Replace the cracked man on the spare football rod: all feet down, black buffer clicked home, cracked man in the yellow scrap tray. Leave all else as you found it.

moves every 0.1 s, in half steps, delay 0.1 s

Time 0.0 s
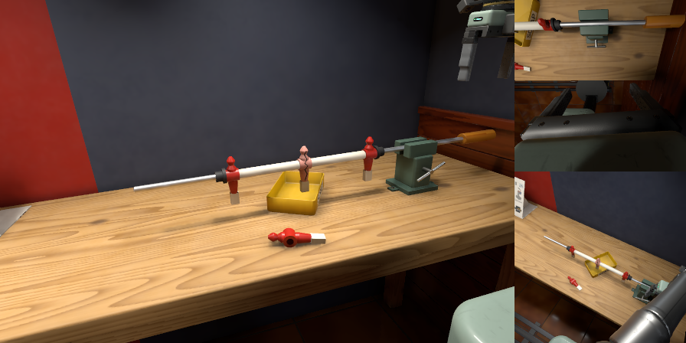C520 R624516424496600502594503533110e611442335

hold
B500502500
B500506500
B500512500
B500519500
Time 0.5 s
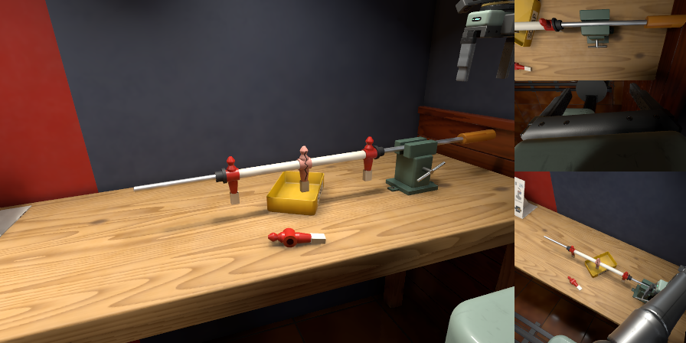C520 R621516423496600502594503533110e608442334

B500525500
B500531500
B500537500
B500542499
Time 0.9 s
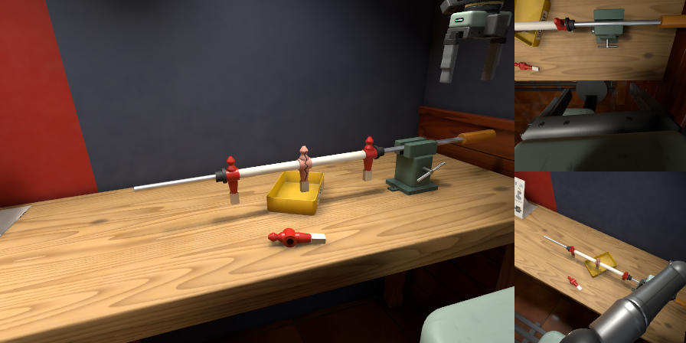C520 R608516420496600502594503533110e595442331

B500546499
B499551500
B499555500
B500559500
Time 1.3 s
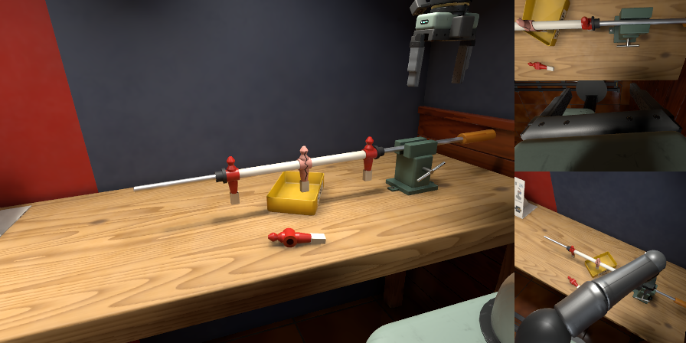C520 R590516414496600502594503533110e580442326

B500562500
B500565499
B500567499
B499569500
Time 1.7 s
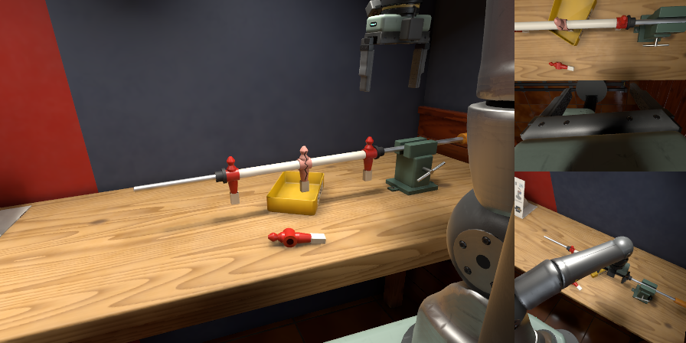C520 R559516406496600502595503532110e546442317

B499570500
B500571499
B500572499
B499571500
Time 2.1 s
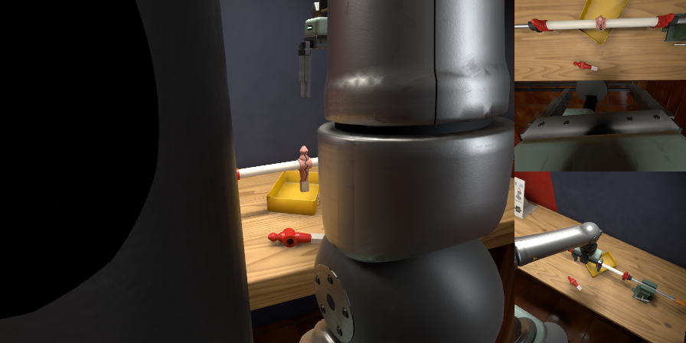C520 R528516398496600502595503532110e515442309

B499570500
B500568500
B499567499
B499564499
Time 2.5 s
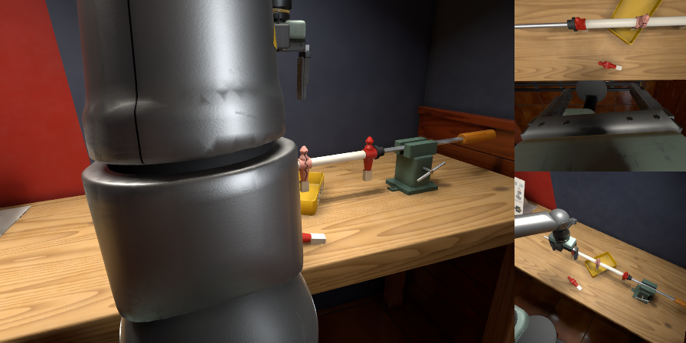C520 R502516391496600502595503532110e492442303

B500561500
B500558500
B499554500
B499549500
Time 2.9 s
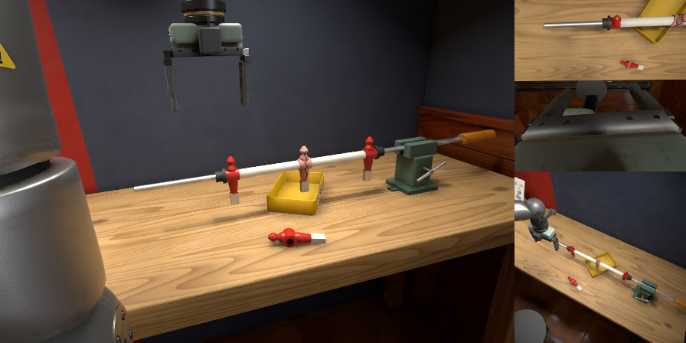C520 R473516383496600502595503532110e460442294

B500545499
B500540499
B499535500
B499529500
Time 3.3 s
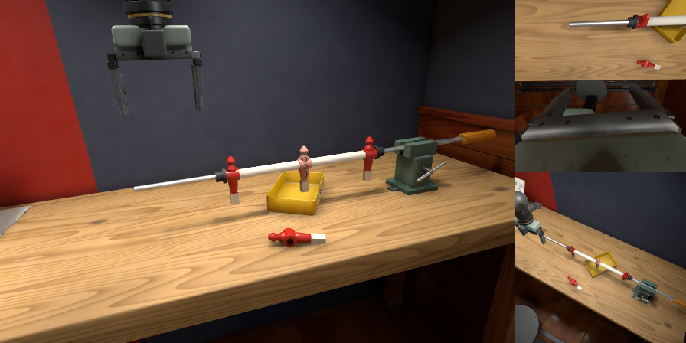C520 R456516378496600502595503532110e442442289

B500523500
B500517500
B500511500
hold
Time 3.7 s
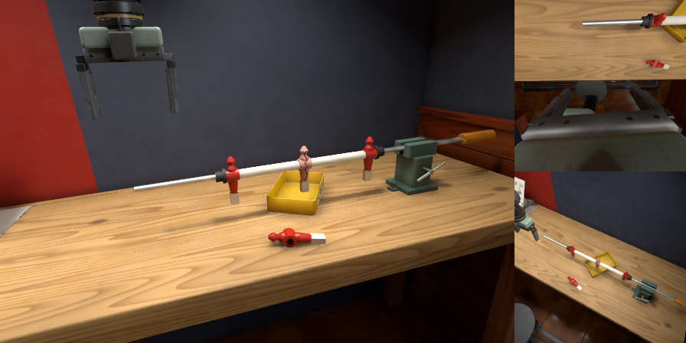C520 R448516376496600502595503532110e434442287

hold
hold
hold
hold
hold
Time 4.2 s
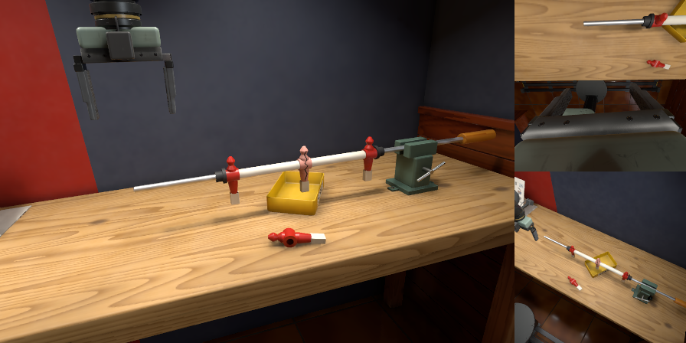C520 R448516376496600502595503532110e435442287

R503504505501488497460
R503508512504472494460
R505514520505452491460
R507518525505434487470
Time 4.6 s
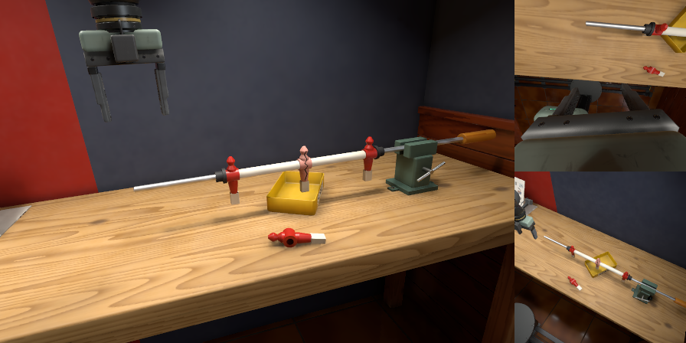C520 R449518379499600504586499551070e434442289

R510522531506424484500
R508524532505420482500
R506524532502420481500
R506524532500422480500
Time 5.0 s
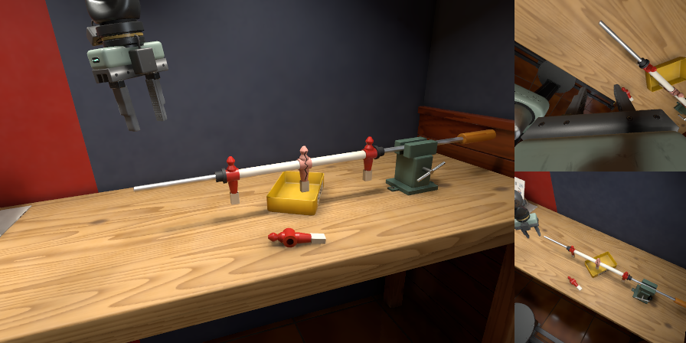C520 R451523386509599509541488591050e432443293

R508526532499422478500
R508528532496422478500
R506526532494422477500
R506526532493422475500
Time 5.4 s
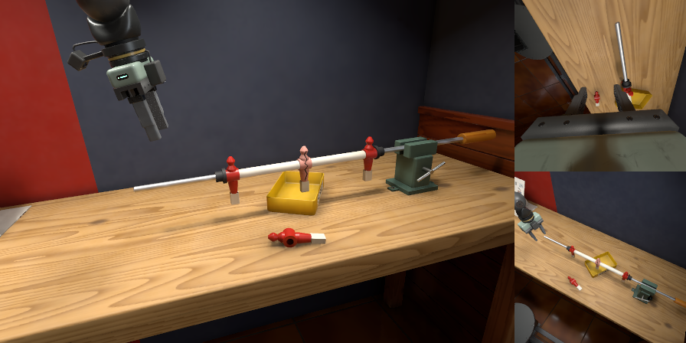C520 R452529393518597515480489597050e431445299

R507526530490422474500
R507528530488424475500
R507528530487424473500
R506526528485424472500
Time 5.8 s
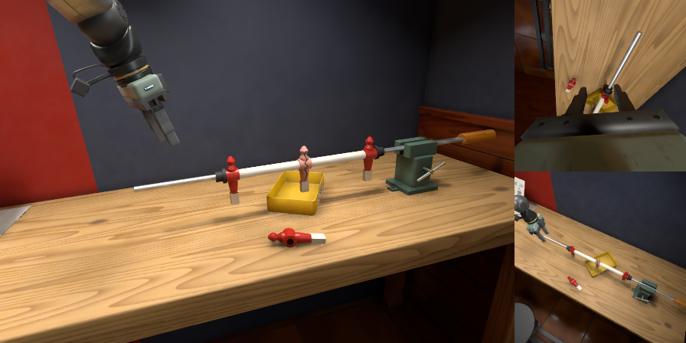C520 R454534399526594520433503574050e430446303

R505524526482426471500
R508524527481428469500
R507524525480428467500
R509524524478428466500
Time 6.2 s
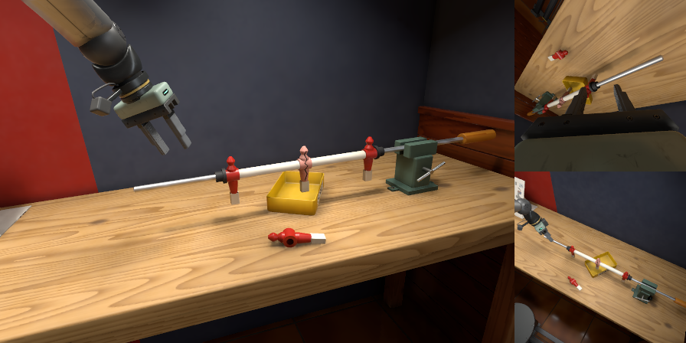C520 R455540405535590524408530525050e429448308

R509522524476430467500
R508522523475432465500
R510522522472432464500
R509522520470434463500
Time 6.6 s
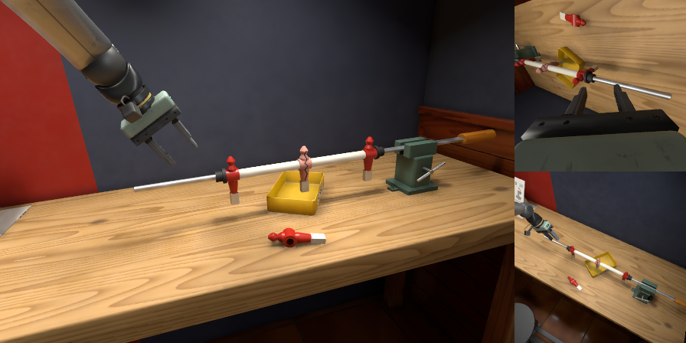C520 R457546411545584530425554461050e428452315

R511520519470436463500
R510518517467436462500
R512518516466438460500
R512518516466438460500
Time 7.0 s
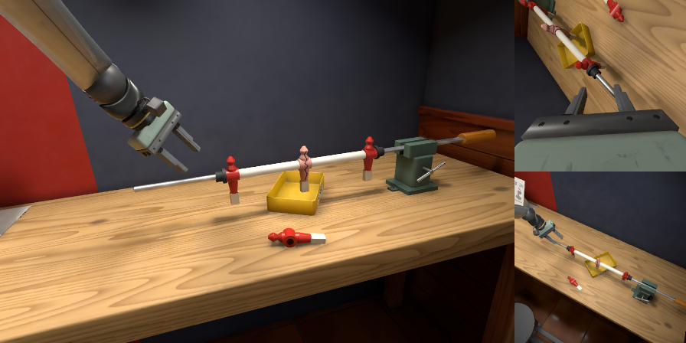C520 R459549415552578533465556425050e428454318

R511516515465440461500
R512514512465448461500
R510512511473462471500
R505506506483476482500
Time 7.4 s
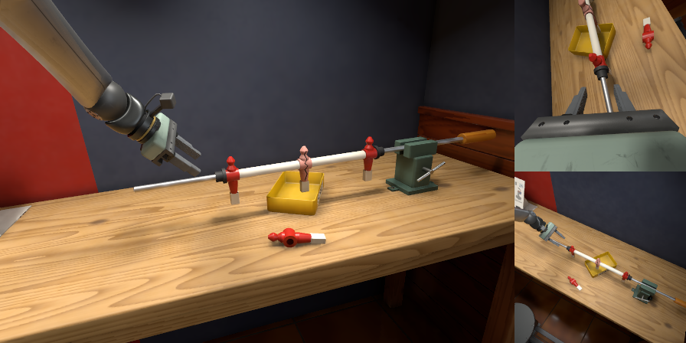C520 R462553418559571537516535408050e427456323

R505502502491488491500
hold
R500500500
hold
R500500500
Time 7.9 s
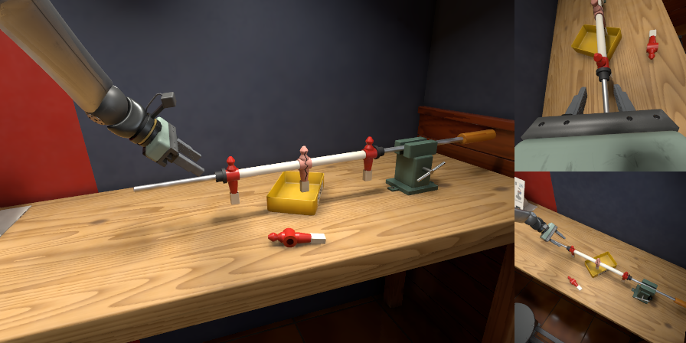C520 R463554418560570538525529408050e426457324

R506508504
R515516509
R524526513
R529532515
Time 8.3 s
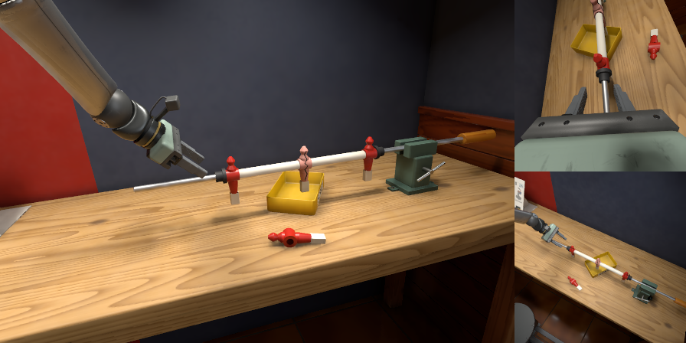C520 R465556420560570538525529408050e427458326

R527532516
R524528513
R518520511
R512514508
